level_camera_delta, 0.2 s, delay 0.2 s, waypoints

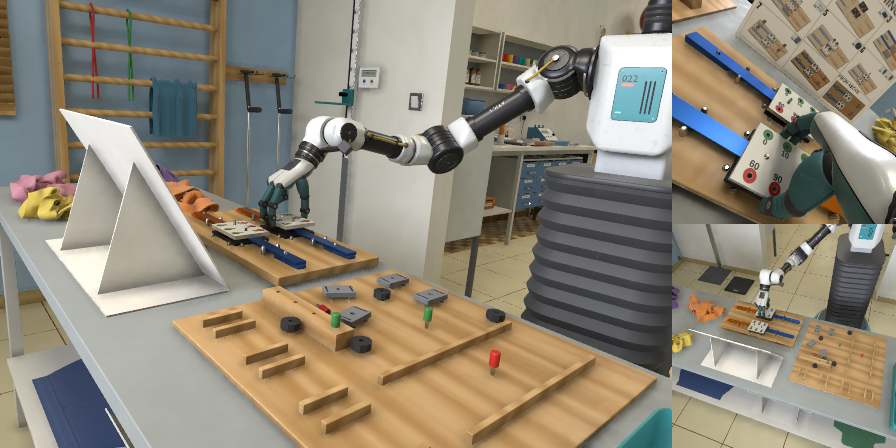R -93 264 1083, 0 100 -3, -77 -2 -64, 75, tips 14 1 124, 25 91 125, 6 91 125, -10 43 56, -22 42 51. Base. Camera 315, 2 24 97, 100 -7 0

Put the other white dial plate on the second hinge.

R499497500499500501486t500517500i500492500m500491499r500500500l500500500 B500500500
